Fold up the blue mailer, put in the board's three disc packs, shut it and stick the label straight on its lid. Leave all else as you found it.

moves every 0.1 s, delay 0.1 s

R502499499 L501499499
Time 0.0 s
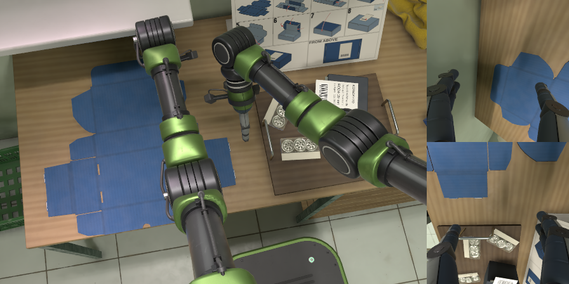C574 R519808357500600500475500597126t500425646i512574647m488574647e570728312 L470799387488588546522548415126t500575645i512426647m488426647e495737292

R504499505506501502500 L496500497503500501500
R510498513516503505500 L488501493508500502500
R517498519525504507500 L481503488512500503500
R522496524528502507500 L475503485516500504500
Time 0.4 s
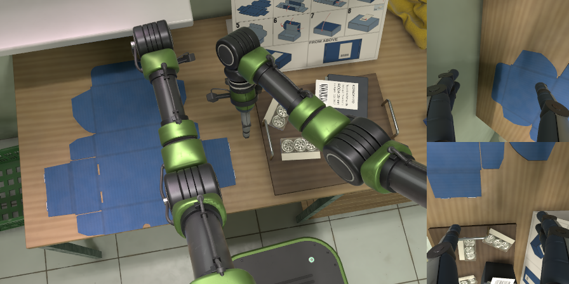C574 R520808361497599510477489597126t500425646i512574647m488574647e573732309 L467800386487585551522552418126t500575645i512426647m488426647e494739289

R524495529528498506500 L471504483518500505500
R524497534529497505500 L468505483520500505500
R525499536531498506500 L467506483520500505500
R525499536533499507500 L467506484520500505500
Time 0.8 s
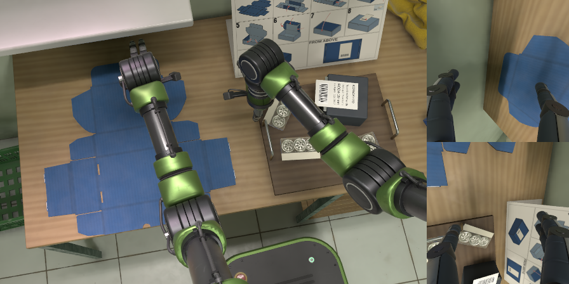C574 R528807372489590543478456587126t500425646i512574647m488574647e584746298 L457801380483572568518570431126t500575645i512426647m488426647e494748276

R525498536534500508500 L467506483520500505500
R525498536534500508500 L467506483521500505500
R525498536534500508500 L467505483521500505500
R525499536534500508500 L467506483521500505500
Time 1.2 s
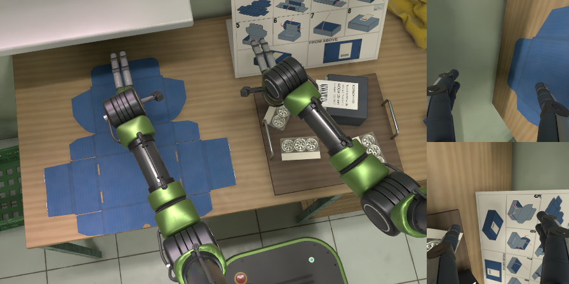C574 R536806386481565574484424563126t500425646i512574647m488574647e595754288 L445803375479552583513585450126t500575645i512426647m488426647e494754263

R525500536534500508500 L468506484520500505500
R518500526526500506500 L476505488515499504500
R510500513 L487502493
hold
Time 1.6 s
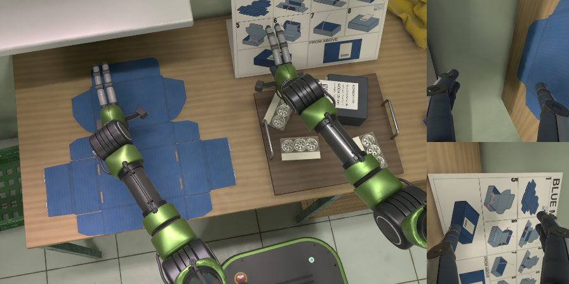C574 R543805398476533591491406532126t500425646i512574647m488574647e602757281 L434805371477532592508595469126t500575645i512426647m488426647e494757254

hold
hold
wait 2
R501499499 L502498499
R502499498
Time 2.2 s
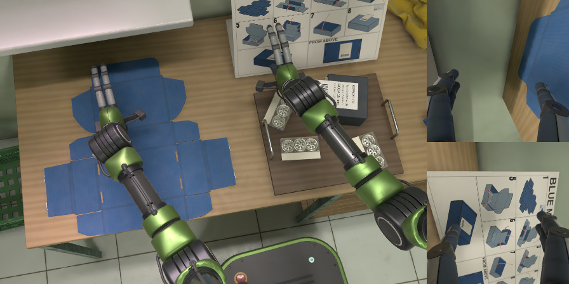C574 R543805398476531592492405530126t500425646i512574647m488574647e602757281 L434805370476531592508595470126t500575645i512426647m488426647e494757254

L502498499
hold
hold
hold
B498504499
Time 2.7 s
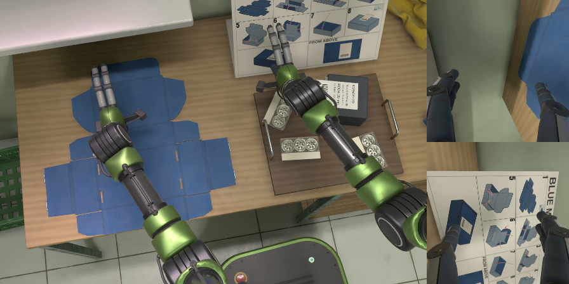C574 R543805398476531592492405530126t500425646i512574647m488574647e603757281 L434805370476531592508595470126t500575645i512426647m488426647e495757254

B493513498
B487525495
B482536493
B477545492
